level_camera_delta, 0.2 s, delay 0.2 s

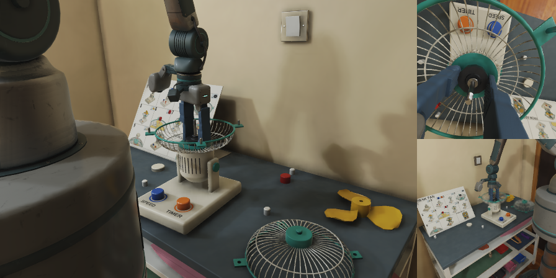R -63 284 844, -5 100 5, -69 -7 72, 49. Base. Camera 464, -1 33 94, 100 4 0

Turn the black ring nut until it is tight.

R513501505500569500491 B500500500
